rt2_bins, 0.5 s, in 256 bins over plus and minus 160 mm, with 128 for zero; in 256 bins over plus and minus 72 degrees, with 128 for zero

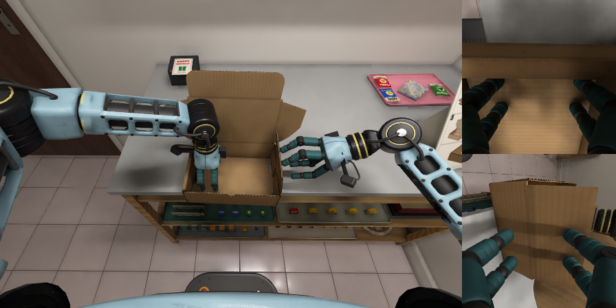R 404 -151 907, 4 85 -53, 2 53 85, 55, tips 19 -36 132, 19 35 131, -19 37 131, -19 -35 131. L 425 63 817, 0 0 -100, 100 -3 0, 78, tips 19 47 132, 19 -47 131, -19 -47 131, -19 47 132. Base. Head 1 55. Camera 123 -1 1342, 58 1 -82, 1 -100 0

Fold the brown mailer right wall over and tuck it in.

0 129 152 106 92 130 128 129 128 128 128 128 128 128 128 126 128 128 128 128 128 128 128 128 128 128 113 128 124 128 128 137 128 128 137 128 128 118 127 128 128 128 128 128
